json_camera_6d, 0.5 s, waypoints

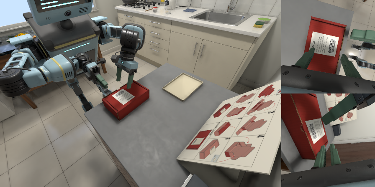R -182 -43 644, 68 67 -30, 16 -53 -83, 13. L -86 -57 637, -20 85 49, -69 -48 54, 74. Base. Camera 532, -5 -71 -70
{"right": {"position": [-0.182, -0.043, 0.644], "rotation": [0.716, -0.516, 0.470, 0.163, -0.531, -0.832], "gripper": 0.013}, "left": {"position": [-0.086, -0.057, 0.637], "rotation": [-0.695, 0.236, -0.679, -0.692, -0.477, 0.542], "gripper": 0.074}, "base": [0.000, 0.000, 0.000]}

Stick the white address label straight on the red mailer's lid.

{"right": {"position": [-0.231, -0.019, 0.570], "rotation": [0.715, -0.517, 0.470, 0.296, -0.386, -0.874], "gripper": 0.013}, "left": {"position": [-0.040, -0.164, 0.681], "rotation": [-0.689, 0.241, -0.683, -0.698, -0.472, 0.538], "gripper": 0.074}, "base": [0.001, 0.000, 0.000]}
